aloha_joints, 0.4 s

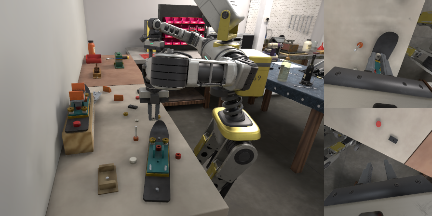R joints 91 85 -71 116 99 -108 -22, 337 -389 212, 0 0 -100, 81 -59 0, 34. L joints 103 39 -106 127 93 -77 3, 327 113 102, 0 -1 -100, -99 -12 0, 16. Torso joints 420. Base. Camera 319 908 514, -3 -91 -42, -100 1 3
[1.792, 0.675, -1.855, 2.211, 1.628, -1.348, 0.056, 0.14, 1.587, 1.484, -1.245, 2.016, 1.726, -1.882, -0.384, 0.31, 0.420, 0.000, 0.000, 0.000]

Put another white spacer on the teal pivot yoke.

[1.825, 1.056, -1.910, 2.291, 1.590, -1.402, -0.235, 0.00, 1.585, 1.484, -1.247, 2.019, 1.724, -1.879, -0.383, 0.31, 0.421, 0.000, 0.000, 0.000]
